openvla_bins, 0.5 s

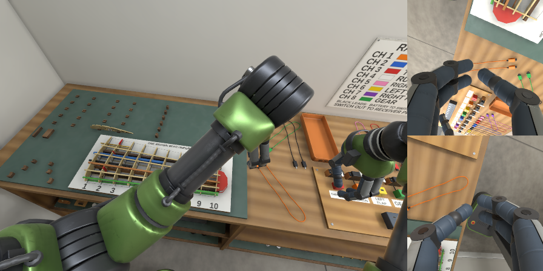R 330 121 432, 11 74 66, 23 63 -74, 6, tips 0 -12 145, 12 11 146, -12 11 146. L 123 54 454, 17 71 68, -12 -67 73, 6, tips 0 12 145, 12 -11 146, -12 -11 146. Base. Camera 650, 4 -62 -79

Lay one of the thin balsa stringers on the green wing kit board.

131 131 99 153 157 190 13 128 128 128 128 128 128 128 128 128 114 133 105 150 146 191 14 128 128 128 128 128 128 128 128 128 128 128 128
